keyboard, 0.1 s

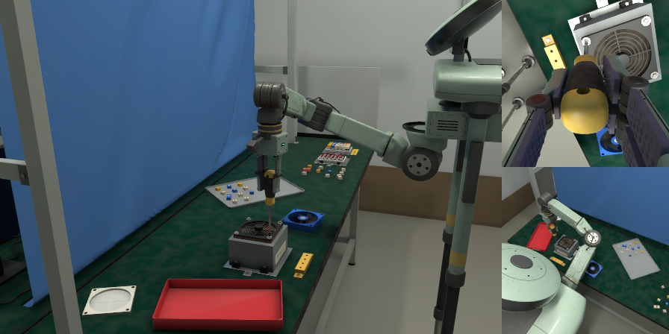R 44 446 1193, 0 100 0, -77 0 64, 30. Base. Camera 712, -1 31 95, 100 2 0

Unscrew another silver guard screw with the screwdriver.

> r1 q13 x9
